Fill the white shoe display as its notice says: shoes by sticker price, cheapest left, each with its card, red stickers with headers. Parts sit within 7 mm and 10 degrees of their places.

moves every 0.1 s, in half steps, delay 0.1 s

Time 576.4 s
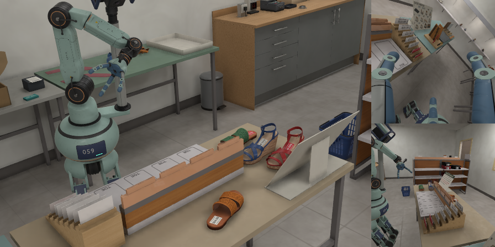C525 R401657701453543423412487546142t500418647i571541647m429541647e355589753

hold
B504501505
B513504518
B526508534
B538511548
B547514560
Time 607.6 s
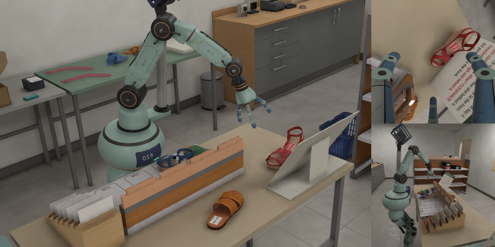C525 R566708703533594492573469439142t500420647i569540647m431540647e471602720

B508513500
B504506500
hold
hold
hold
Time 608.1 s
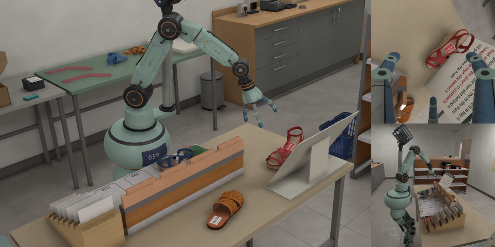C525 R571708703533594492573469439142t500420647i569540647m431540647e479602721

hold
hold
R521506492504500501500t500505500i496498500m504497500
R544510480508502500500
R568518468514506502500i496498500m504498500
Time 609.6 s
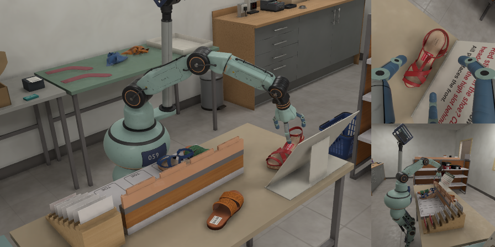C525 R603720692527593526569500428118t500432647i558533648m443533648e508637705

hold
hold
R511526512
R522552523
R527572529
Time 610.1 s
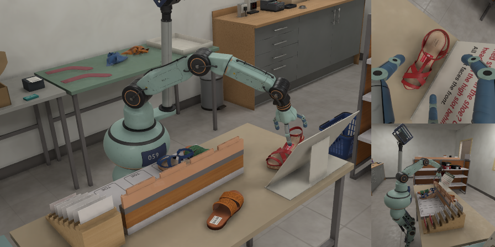C525 R605724694527593527569501428125t500430647i561535647m439535647e509639705

R528576527500500500500t500507500i495497500m505498500
R526574524t500513500i489494500m510494500
R521564521i489494500m510494500
R516548517t500507500i489494500m510494500
R511532512t500503500i489494500m510494500
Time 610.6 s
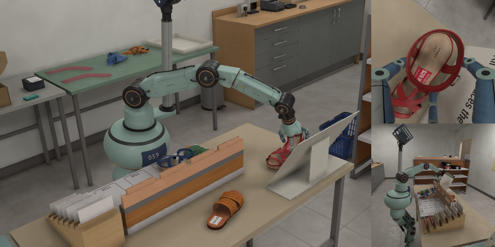C525 R611743700526593527569501428102t500442647i551529646m449529647e517653707

R505516504t500503500i489494500m510494500
R502506501t500506500i490494500m510494500
R500500500t500508500i490494500m510494500
Rt500497500i490494500m511494500
Ri490494500m511494500
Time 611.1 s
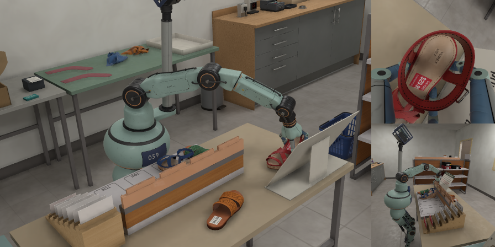C525 R613746701527593526569501428073t500447647i534520647m465520647e518657708

Ri490494500m511493500
Ri490493500m511493500
Ri489493500m511493500
Ri489493500m512493500
Ri489493500m511493499
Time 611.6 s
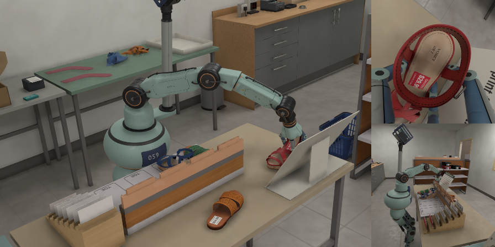C525 R613746701527593526569501428057t500441647i521513647m479513648e518657708

Rt500512500i493495496m508493495
Rt500524498i486491490m514489489
Rt500530496i478486482m522485482
Ri481485485m520484485
Ri486484488m514483489
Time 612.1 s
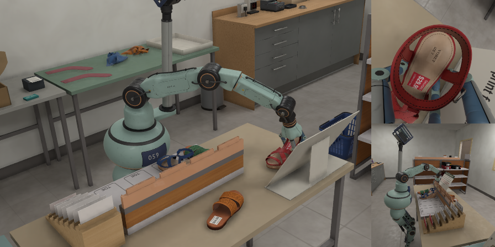C525 R613746701527593526569501428040t500444646i508512642m493512642e518657708

Rt500525497i491483491m508483492
Ri491482491
hold
hold
Ri492482491m507482492
hold
R498498499
Ri493481492m506482493
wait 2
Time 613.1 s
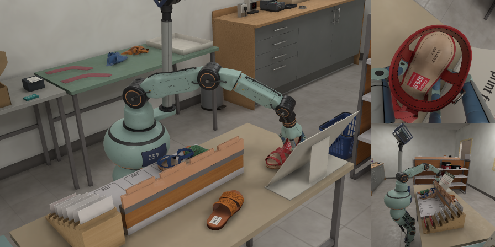C525 R612746701527593526569501428040t500444646i508512643m493512643e518657708

R498468499499502502500
R492436498497504503500i494481491m504482493
R477408493492512506500
R457396489486520511500i496480492
R442390485480526513500
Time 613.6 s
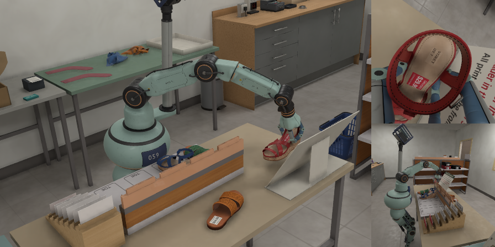C525 R609732700526594521564500423040t500443646i508511643m492511643e515647709

R431398480478530512500
R422406475479532506500i497481493m503483494
R417414469480532503500
R409422463484530499500
R404436459489528495500i498480493m502483494
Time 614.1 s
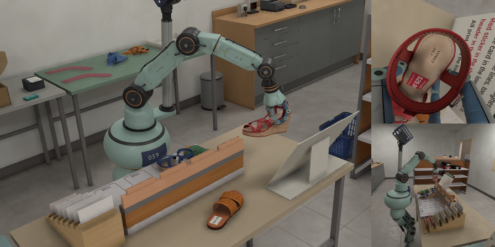C525 R589706693523597496540487409040t500443646i508511643m492511643e497618715

R399450453494526492500
R394460450498524493500
R391470447500524494500t500527497i499480494m501483495
R392476449502522494500
R392478449502522499500
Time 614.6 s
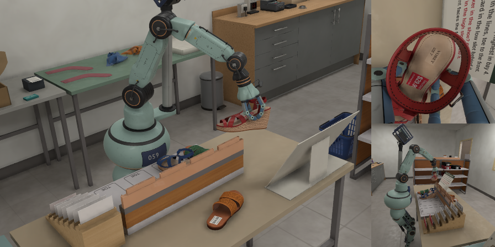C525 R560695679529595486516481403040t500442646i508510643m492510643e472599717

R392478449501524502500i499481494m500482495
R392480449501524504500
R389484451503524505500
R389490453503524505500
R389496453501524504500
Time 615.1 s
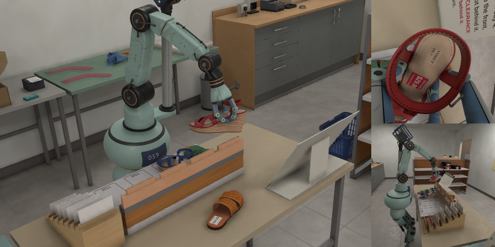C525 R530690665526595482495483402040t500442646i508510643m491510643e452592721

R389500453501524504500
R389504451500524506500
R389508451500524506500
R389512451498524506500
R390518449499524504500
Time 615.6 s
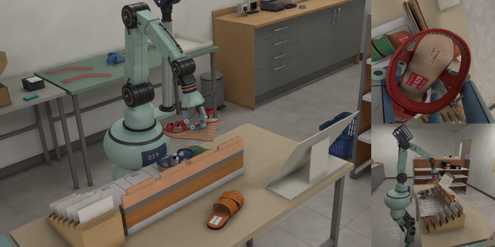C525 R496692651518596477471483406040t500442646i508510643m491510643e441589727

R392524449501524504500
R392530447501524504500
R394534448501524502500
R397538447500524500500
R397542445501522498500
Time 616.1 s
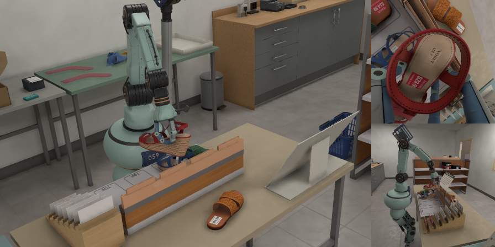C525 R467701637513596474451484414040t500442646i508510643m491510643e442590722

R400546443502522494500
R401550441502522492500
R402552442503522490500
R403554440503522488500
R403556440504522487500
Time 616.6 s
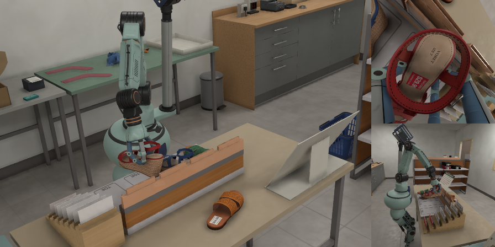C525 R443713624516595474435490425040t500442646i508510643m491510643e440594706

R407556441504520487500
R422562452503516488500
R442568464502512492500
R466556480501508496500
R488536492
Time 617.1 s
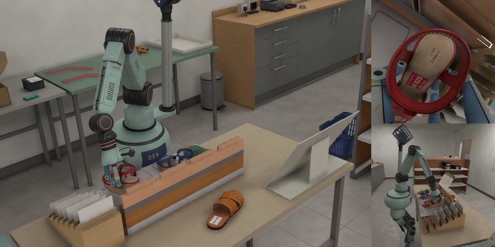C525 R423730610522594474424501436040t500442646i508510643m491510643e428607682

R498518499
hold
hold
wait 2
R500500500502500501500
R500502500
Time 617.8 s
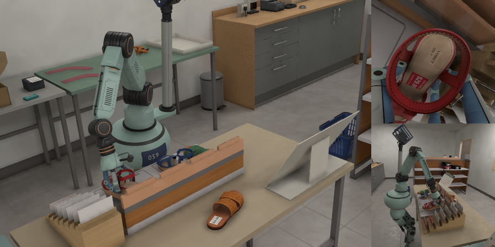C525 R422733610522594474423500436040t500442646i508510643m491510643e427608680

R498512499502498501500
R496524501502498501500
R496526501502498501500
R496520499t500520498i498488496m503489496
R498512499t500507500i500496499m501496499
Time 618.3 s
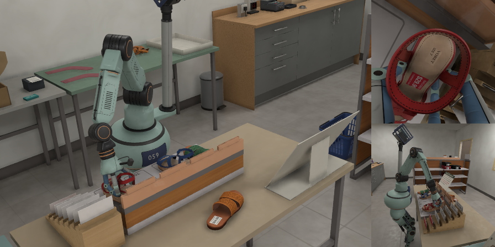C525 R422737610522594475424501435040t500442646i508510643m491510643e426611677

Rt500499500i501500500m499500500
Rt500497500i503501500m497501500
Rt500496500i505502500m495502500
Rt500484500i531514502m469514502
Rt500480501i555527500m447525501
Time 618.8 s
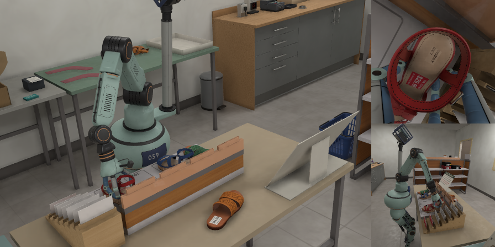C525 R421739610522595476424501435046t500438646i510512643m489512643e426612676

Rt500486501i544521501m457521501
Rt500493500i523511499m477511499
Rt500500499i505502500
Rt500505500
Rt500509500
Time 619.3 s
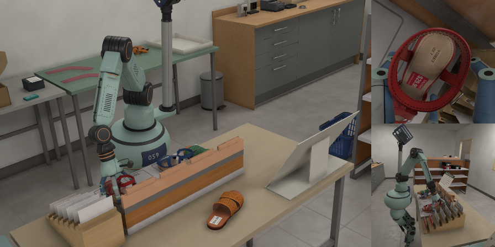C525 R422739610522595476424501435129t500419646i559535646m441534646e426612676

Rt500510500i500499500
Rt500507500
hold
R499496502
R493476508
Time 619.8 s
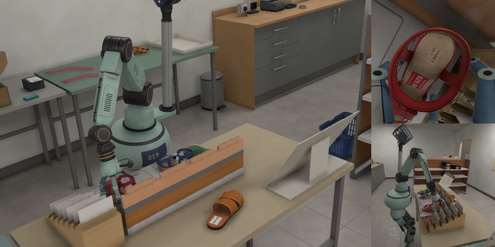C525 R422739610522595476424501435121t500431647i559534646m441534646e426612676

R485450516
R478424527
R473408534
R476412532
R486422527501500502500t500494500i506503500m494503500
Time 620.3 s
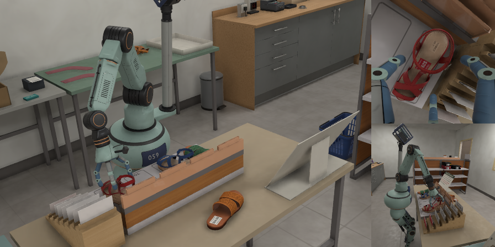C525 R417723616522594475424500435121t500431647i559534646m441534646e427603688

R519440514500500506500t500487500i512507500m488507500
R556456502497500512500t500490500
R592466494495498515500t500494500m494503500
R614472488494498515500
R623476484494500513500
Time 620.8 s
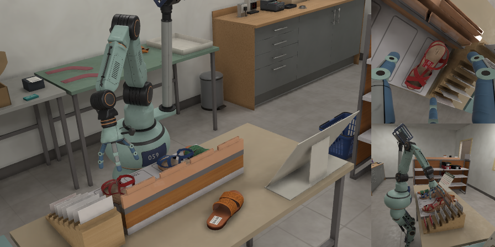C525 R427708619514595473425493434142t500419647i571541646m429541646e435595702

R623480484495498509500
R626482483
R625482481498498499500
R624486482499496496500
R624488482500496494500
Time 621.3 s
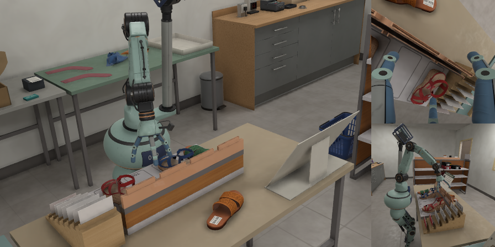C525 R460702614507595470427484434142t500418647i571541646m429541646e445595705

R624490482500498494500
R626496483
R625508487501500496500
R623522493504502495500
R615542499504508495500
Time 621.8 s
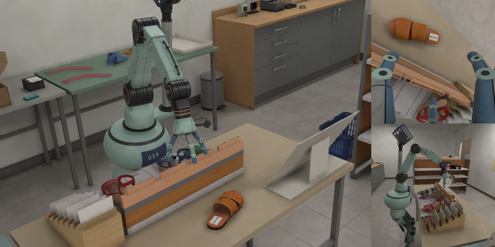C525 R495701609510595470427487432142t500418647i571541646m429541646e456601697

R610558501504512495500
R603572503505512497500
R596580506506514500500
R579582502506512502500
R558576501504510501500
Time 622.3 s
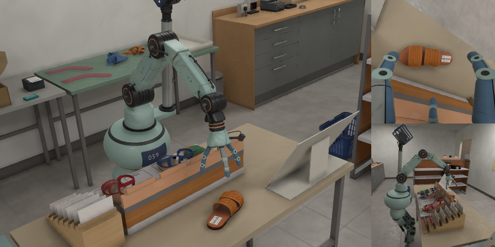C525 R527719610508596475420491441142t500418647i571541646m429541646e476618685

R532560499
R510538495
R501518496
hold
hold
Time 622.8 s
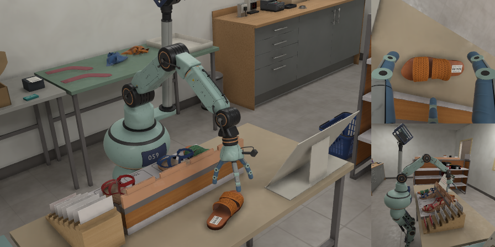C525 R533730609506597476418491444142t500418647i571541646m429541646e481625681

hold
hold
R497522497503502509500
R498544493504502520500
R499562489506502523500
R498570487505502518500t500505500i495497500m505497500
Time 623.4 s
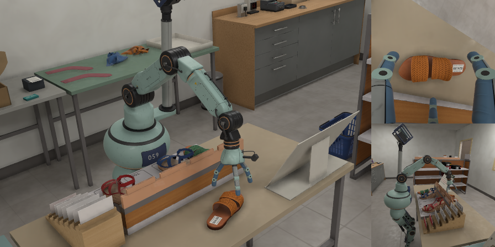C525 R532735609499597478418487444142t500418647i571541646m429541646e484630679

R493568488503500511500
R493558489t500504500i495497500m504498500
R494542492t500503500m502499500
R497528495t500505501i492495502m508495502
R499512498t500502500i500499500m501499500
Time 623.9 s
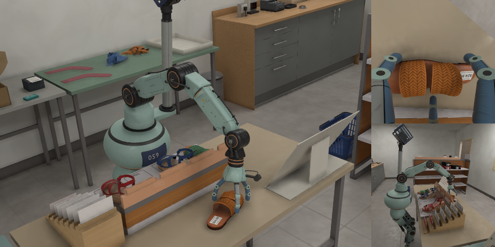C525 R531751606490598480420481444135t500424647i565537647m434538647e489644673

Rt500506501i491495502m509495502
R500500500t500499499i503502499m497502499
hold
hold
hold
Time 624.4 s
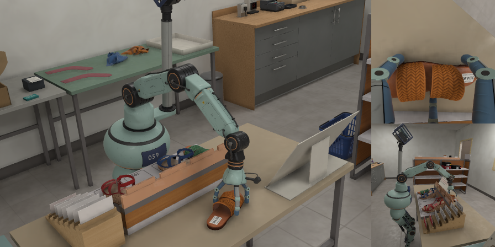C525 R531753605491598480420481444129t500427647i562536647m438536647e489645673

Rt500513500i490494500m509495500
hold
Rt500511500i490494500m509495500
Rt500505500i490494500m499501500
Rt500492500i490494500
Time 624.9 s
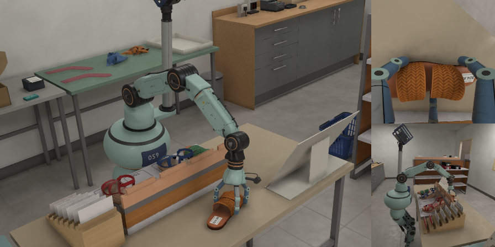C525 R531753605491598480420481444111t500438647i554531647m443533647e489644673

Rt500491500i490494500
Ri490494500
Ri490494500m499500500
Ri490494500
Ri489494500
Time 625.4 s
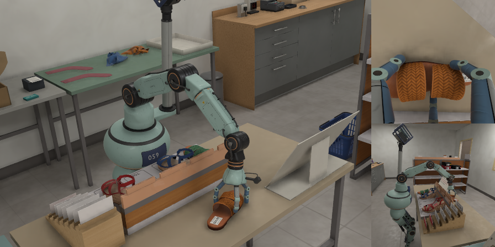C525 R531753605491598480420481444106t500430647i539522647m441534647e489644673

Ri489494500
Rt500511501i495498499m505497501
Rt500521500i487493494m518490501
Rt500527499i478488490m530483500
Rt500522498i476488489m532482499
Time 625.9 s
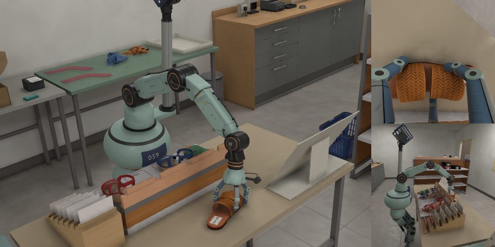C525 R531753605491598480420481444090t500440648i529515646m442533647e489644673

Rt500516499i478495491m533481498
Ri481501494m534478498
Ri481505495m532478498
Ri481506495m530478499
Ri480507494m529478499
Ri480508494
